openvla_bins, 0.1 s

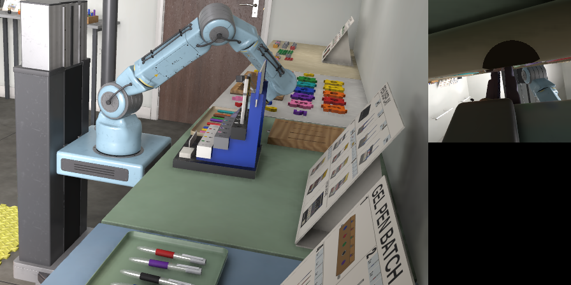R 72 -94 1804, -77 53 34, -20 30 -93, 8. Base. Camera 494, 9 -94 -31

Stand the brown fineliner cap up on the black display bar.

128 123 126 128 128 128 1 128 128 128
